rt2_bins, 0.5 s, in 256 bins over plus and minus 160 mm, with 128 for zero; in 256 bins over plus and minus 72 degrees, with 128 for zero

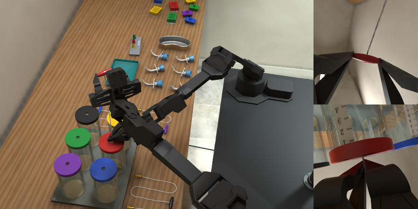R 553 85 183, 78 51 -36, -55 84 -1, 0. L 545 86 493, 60 -80 6, 80 60 -4, 49. Camera 215 918 1241, 14 -69 -71, -98 -21 1

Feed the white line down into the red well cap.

0 127 128 126 128 128 129 147 127 129 130 128 128 128 104
